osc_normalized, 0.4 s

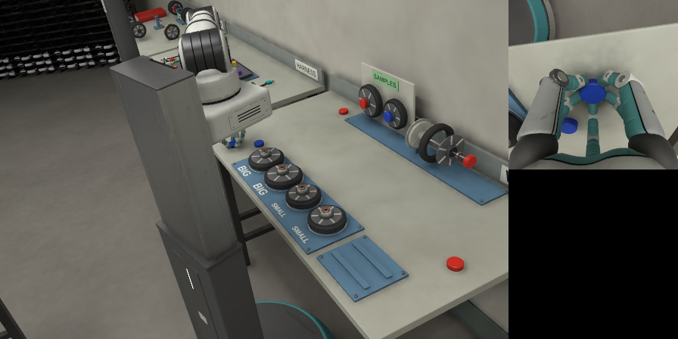R 384 516 15, 0 0 -100, 97 25 0, 36, tips 0 -26 146, 24 -8 146, 16 20 146, -16 21 146, -25 -8 146. Base. Camera -506 -1010 957, 46 72 -53, 77 -61 -17

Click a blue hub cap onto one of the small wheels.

[-0.004, -0.021, 0.105, 0.000, 0.000, 0.000, 0.73, 0.000, 0.017, -0.014, -0.016, 0.010, -0.017, -0.015, -0.011, -0.018, 0.019, -0.016, -0.026, 0.023, 0.005, -0.022, 0.000, 0.000, 0.000]
